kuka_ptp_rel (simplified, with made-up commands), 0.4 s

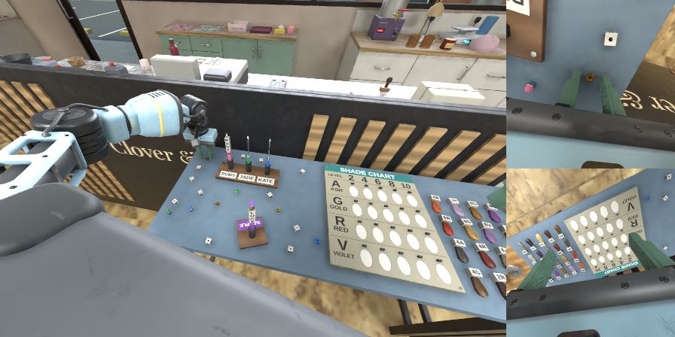R joints 130 57 -83 114 -69 107 -120, 399 -280 1180, 0 0 -100, 0 100 0, 110. L joints 97 46 -95 63 -91 75 -150, 580 414 870, 0 0 -100, -23 97 0, 31. Torso joints 469. Base. Head 22 47. Camera 146 30 1387, 63 26 -73, 38 -92 0

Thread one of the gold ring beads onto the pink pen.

L: PTP_REL {A1 -0.60, A2 -0.31, A3 -0.05, A4 -0.47, A5 -0.08, A6 -0.60, A7 -0.12}
